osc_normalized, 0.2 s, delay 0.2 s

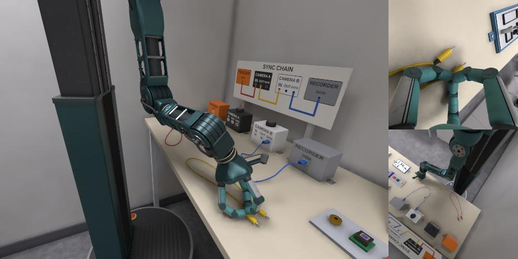R 332 -349 10, 26 -53 -81, -60 -75 29, 2, tips 0 -11 136, 5 3 133, -10 6 136. Base. Camera 129 -652 377, 16 91 -38, 99 -16 4

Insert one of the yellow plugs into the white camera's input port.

[0.001, 0.000, 0.038, 0.000, 0.000, 0.000, 1.00, 0.000, -0.007, 0.008, 0.000, 0.000, 0.000, 0.000, 0.000, 0.000, 0.000, 0.000, 0.000]
